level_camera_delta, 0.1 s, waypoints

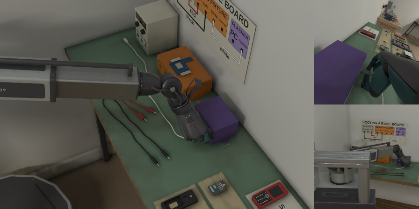R 139 1116 845, 25 94 23, 43 11 -90, 0, tips 15 35 104, 19 59 104, 7 31 73, -8 28 66, -17 31 57. Camera 1994, -1 75 66, 100 1 0

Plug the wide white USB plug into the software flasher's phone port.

R505500504500500500500t505521485i505478483m500500498r500500498l500500500
